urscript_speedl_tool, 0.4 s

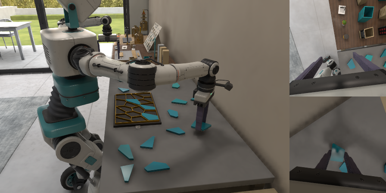R 245 515 755, 0 100 0, -53 0 -85, 53. L -265 427 1496, 0 100 0, 99 0 10, 128. Base. Camera 568, 0 45 89, 100 0 0

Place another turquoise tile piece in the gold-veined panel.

speedl(in_tool([-0.228, -0.034, -0.033, 0.00, 0.01, 0.41]), a=5) # right
rq_move(168) # right
speedl(in_tool([0.000, 0.000, 0.000, 0.00, 0.00, 0.00]), a=5) # left
rq_move(0) # left
set_base([0.000, 0.000, 0.000])
